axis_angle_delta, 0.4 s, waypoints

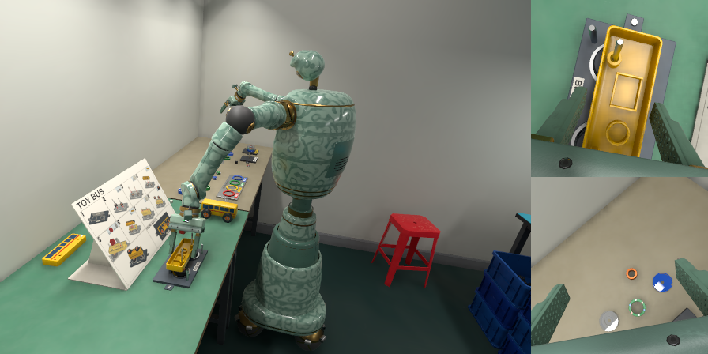R 749 -169 327, 64 3 -77, 4 -100 0, 110. L 4 718 58, -23 36 -91, 83 56 1, 66. Base. Camera -733 1274 720, 57 -74 -37, -76 -64 12

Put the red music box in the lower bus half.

right position: 0.0 0.0 0.0; rotation: -0.23 0.30 0.93 0.3
left position: 1.0 -1.8 2.9; rotation: 0.00 -0.04 -1.00 0.8
base: 0.0 0.0 0.0
